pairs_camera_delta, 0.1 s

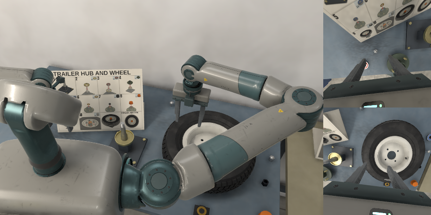R 106 51 1116, -1 69 72, 96 22 -20, 78. L -433 80 1209, -1 69 72, 97 18 -16, 86. Base. Camera 1086, 1 -69 -72

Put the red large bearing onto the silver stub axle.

R: position x=+0 y=+0 z=+0 | L: position x=-32 y=+10 z=-9 rotation rx=+0.0 ry=-0.1 rz=-0.1 | base forward=+0 left=+0 turn_left=+0.0
